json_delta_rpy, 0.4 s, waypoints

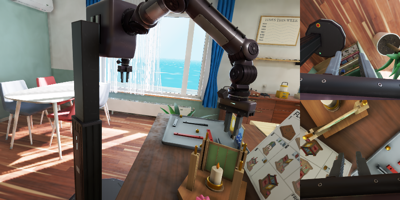R 156 -682 177, 0 0 -100, 14 99 0, 24. L 298 236 217, 0 0 -100, 100 1 0, 36. Base. Camera -471 -902 422, 66 71 -25, 74 -67 7

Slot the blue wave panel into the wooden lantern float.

{"right": {"position": {"x": 31.6, "y": 5.2, "z": 0.0}, "rotation": {"roll": 0.2, "pitch": 0.0, "yaw": 33.1}}, "left": {"position": {"x": 0.4, "y": -0.1, "z": -0.1}, "rotation": {"roll": -0.4, "pitch": 0.3, "yaw": -0.1}}}
